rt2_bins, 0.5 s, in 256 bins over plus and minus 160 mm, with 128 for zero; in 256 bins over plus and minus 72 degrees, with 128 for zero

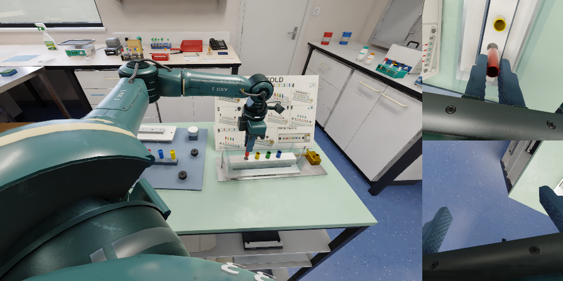R 397 -127 442, 0 0 -100, 0 100 0, 110. L 485 304 113, 0 0 -100, -62 -79 0, 15. Base. Head 47 40. Camera 87 62 514, 52 56 -64, 74 -68 0

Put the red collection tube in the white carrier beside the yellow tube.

0 128 128 128 128 128 128 0 129 128 110 128 128 128 255 128 128 128 128 128
